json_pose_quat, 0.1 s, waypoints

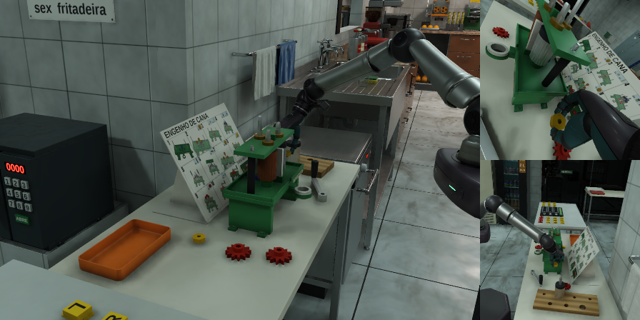R 522 -408 870, 0 1 -100, 85 53 0, 27, tips 15 27 124, 24 68 125, 6 70 125, -10 43 56, -22 42 51. Base. Camera 591 1088 1380, 6 -94 -34, -100 -7 1
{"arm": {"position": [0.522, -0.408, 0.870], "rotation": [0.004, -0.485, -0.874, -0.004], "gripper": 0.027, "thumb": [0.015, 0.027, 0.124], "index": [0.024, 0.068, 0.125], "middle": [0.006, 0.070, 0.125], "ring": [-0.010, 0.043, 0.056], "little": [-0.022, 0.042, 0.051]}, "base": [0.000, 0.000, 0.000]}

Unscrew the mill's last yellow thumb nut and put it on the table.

{"arm": {"position": [0.519, -0.415, 0.827], "rotation": [0.000, -0.551, -0.834, -0.002], "gripper": 0.013, "thumb": [0.016, 0.049, 0.117], "index": [0.022, 0.058, 0.122], "middle": [0.006, 0.058, 0.121], "ring": [-0.011, 0.042, 0.056], "little": [-0.021, 0.041, 0.052]}, "base": [0.000, 0.000, 0.001]}
